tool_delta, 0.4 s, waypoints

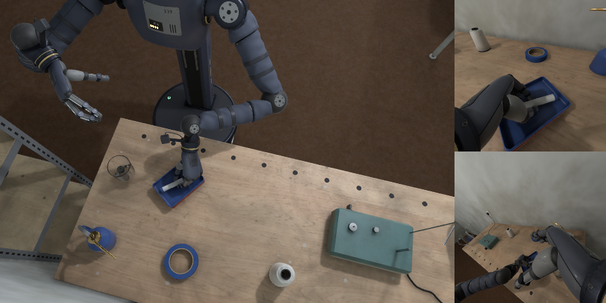R -329 752 447, 84 55 -4, -4 0 -100, 96, tips 15 -12 123, 21 106 124, 4 106 125, -13 107 122, -28 104 102. L -163 1114 314, -49 83 -26, -47 0 88, 5, tips 16 -33 124, 15 -60 125, 6 -45 65, -10 -42 58, -22 -41 53. Camera 1153, 1 93 36, 100 -1 0

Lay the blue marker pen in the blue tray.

R500500500 L500500501500500500505t500504500i500496500m500500500r500500500l500500500
